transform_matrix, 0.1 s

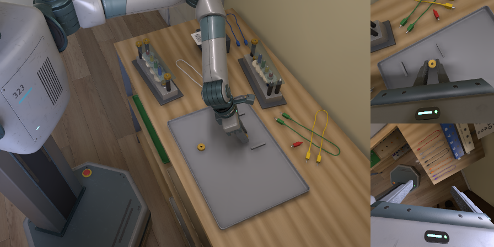R 332 -502 1227, 0 0 -100, 0 -100 0, 128. L 647 239 807, 40 14 -91, 33 -95 0, 24. Base. Camera 643 -458 1789, -17 57 -80, 97 26 -2
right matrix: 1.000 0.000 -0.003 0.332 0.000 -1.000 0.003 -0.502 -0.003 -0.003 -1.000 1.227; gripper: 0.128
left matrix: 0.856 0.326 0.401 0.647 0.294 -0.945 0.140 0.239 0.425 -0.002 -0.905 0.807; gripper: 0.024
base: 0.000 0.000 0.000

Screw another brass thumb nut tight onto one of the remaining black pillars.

right matrix: 1.000 0.000 -0.001 0.332 0.000 -1.000 0.002 -0.502 -0.001 -0.002 -1.000 1.227
left matrix: 0.853 0.335 0.399 0.652 0.305 -0.942 0.137 0.253 0.422 0.005 -0.906 0.839; gripper: 0.000
